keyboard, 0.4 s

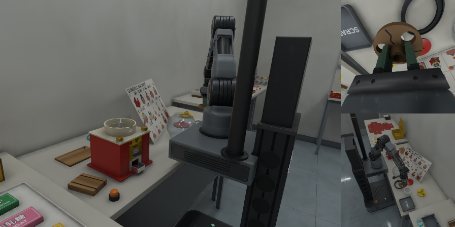R 239 311 1304, 0 100 -2, -57 -1 -82, 29. Base. Camera 464, 2 29 96, 100 -5 0

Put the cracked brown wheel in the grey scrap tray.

> d60 f24 w74 e7 x29
